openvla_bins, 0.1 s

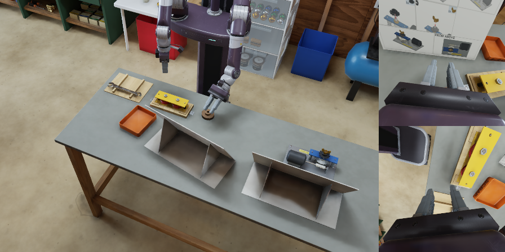R -129 -314 1957, 0 66 75, 2 75 -66, 40. L 98 -82 1828, -53 85 0, -77 -48 41, 28. Base. Camera 1452, 1 -65 -76

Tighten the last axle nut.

done
